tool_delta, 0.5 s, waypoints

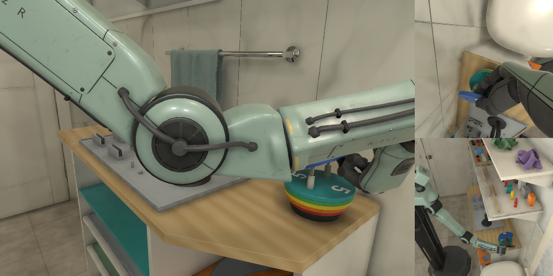R 283 191 536, -27 12 95, 12 99 -9, 5, tips 22 42 149, 35 63 150, 12 68 150, -13 52 67. Base. Camera 345, 0 29 96, 100 -1 0

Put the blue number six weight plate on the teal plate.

R497528502482501503495t508538482i491481491m494480489r500500500 B500500500
